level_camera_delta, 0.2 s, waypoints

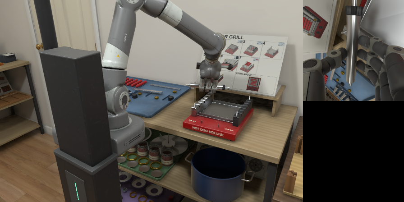R 265 462 1269, 3 86 51, -18 51 -84, 18, tips 0 -25 175, 30 17 178, 0 17 177, -30 17 178. Base. Camera 620, -2 39 92, 100 5 0

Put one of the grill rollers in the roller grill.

R554506489504527498485t500522491i500488495m500488496r500488496 B500500500
